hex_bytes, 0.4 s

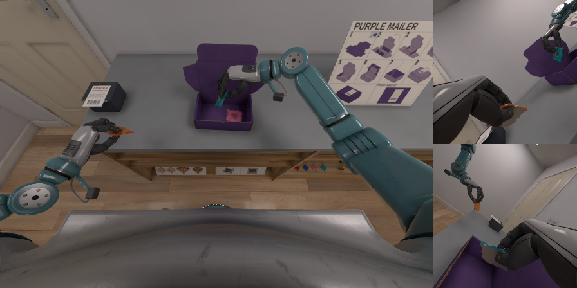R 28 377 393, -47 88 6, -86 -47 20, 3, tips 15 36 124, 22 53 125, 5 54 125. L -318 393 238, 18 71 68, -18 71 -68, 3, tips 16 -38 122, 21 -55 125, 4 -57 124. Base. Head 0 63. Camera 1278, 0 89 45, 100 0 0

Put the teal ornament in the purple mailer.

7DF8F0AD8807807738FFF800800800800800800800800800800800800800800800FFF8008008007FE8127FA800800800800800800800800
